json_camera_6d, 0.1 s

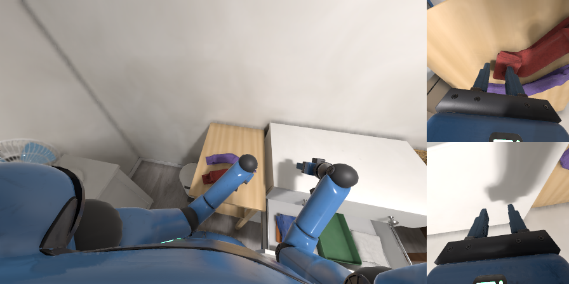R 430 117 669, 12 5 99, -98 -16 13, 44. L 137 197 764, -1 50 87, -75 -57 32, 35. Base. Head 11 52. Camera 1054, 0 -62 -78
{"right": {"position": [0.430, 0.117, 0.669], "rotation": [-0.168, 0.985, -0.032, -0.978, -0.162, 0.128], "gripper": 0.044}, "left": {"position": [0.137, 0.197, 0.764], "rotation": [-0.657, 0.652, -0.378, -0.754, -0.574, 0.321], "gripper": 0.035}, "base": [0.000, 0.000, 0.000], "head": [0.200, 0.900]}

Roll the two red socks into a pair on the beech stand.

{"right": {"position": [0.430, 0.117, 0.669], "rotation": [-0.168, 0.985, -0.032, -0.978, -0.162, 0.128], "gripper": 0.044}, "left": {"position": [0.135, 0.200, 0.772], "rotation": [-0.659, 0.641, -0.393, -0.752, -0.579, 0.315], "gripper": 0.035}, "base": [0.000, 0.000, 0.000], "head": [0.201, 0.900]}
